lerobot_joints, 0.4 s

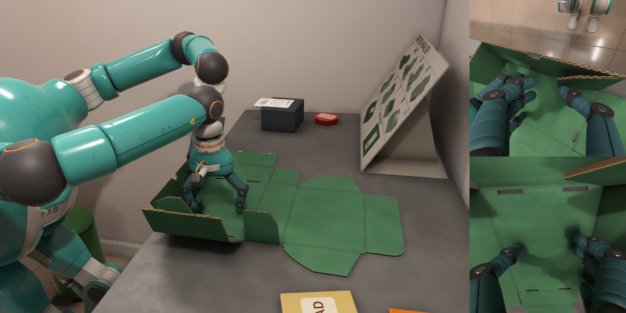R joints 125 44 -77 77 102 -88 -119, 575 -22 869, -2 10 -99, -100 0 2, 80, tips 0 -49 145, 12 48 146, -12 48 147. L joints 130 61 -84 95 121 -73 -22, 514 40 910, -9 -37 -93, -17 92 -35, 35, tips 0 26 145, 12 -25 147, -12 -26 146. Torso joints 330. Base. Camera 829 -660 1321, -28 85 -44, 96 28 -7
{"right_j1.pos": 124.8, "right_j2.pos": 43.6, "right_j3.pos": -77.0, "right_j4.pos": 77.2, "right_j5.pos": 102.1, "right_j6.pos": -88.1, "right_j7.pos": -118.6, "right_grip.pos": 63, "right_thumb_x.pos": 0.0, "right_thumb_y.pos": -49.1, "right_thumb_z.pos": 145.0, "right_index_x.pos": 11.5, "right_index_y.pos": 48.0, "right_index_z.pos": 145.7, "right_middle_x.pos": -11.5, "right_middle_y.pos": 47.6, "right_middle_z.pos": 146.8, "left_j1.pos": 130.2, "left_j2.pos": 60.9, "left_j3.pos": -84.1, "left_j4.pos": 95.2, "left_j5.pos": 121.4, "left_j6.pos": -72.8, "left_j7.pos": -21.6, "left_grip.pos": 28, "left_thumb_x.pos": 0.0, "left_thumb_y.pos": 26.5, "left_thumb_z.pos": 145.4, "left_index_x.pos": 11.5, "left_index_y.pos": -25.5, "left_index_z.pos": 146.6, "left_middle_x.pos": -11.5, "left_middle_y.pos": -25.6, "left_middle_z.pos": 146.4, "t1.pos": 329.7, "forward.pos": 0.0, "left.pos": 0.0, "turn_left.pos": 0.0}

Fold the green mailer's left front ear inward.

{"right_j1.pos": 123.4, "right_j2.pos": 44.1, "right_j3.pos": -77.7, "right_j4.pos": 79.3, "right_j5.pos": 100.4, "right_j6.pos": -85.6, "right_j7.pos": -117.4, "right_grip.pos": 65, "right_thumb_x.pos": 0.0, "right_thumb_y.pos": -49.8, "right_thumb_z.pos": 145.0, "right_index_x.pos": 11.5, "right_index_y.pos": 50.9, "right_index_z.pos": 147.6, "right_middle_x.pos": -11.5, "right_middle_y.pos": 47.8, "right_middle_z.pos": 146.8, "left_j1.pos": 132.0, "left_j2.pos": 61.9, "left_j3.pos": -82.2, "left_j4.pos": 88.0, "left_j5.pos": 122.5, "left_j6.pos": -76.9, "left_j7.pos": -22.2, "left_grip.pos": 28, "left_thumb_x.pos": 0.0, "left_thumb_y.pos": 26.2, "left_thumb_z.pos": 145.5, "left_index_x.pos": 11.5, "left_index_y.pos": -25.9, "left_index_z.pos": 146.3, "left_middle_x.pos": -11.5, "left_middle_y.pos": -26.0, "left_middle_z.pos": 146.2, "t1.pos": 329.1, "forward.pos": 0.0, "left.pos": 0.0, "turn_left.pos": 0.0}
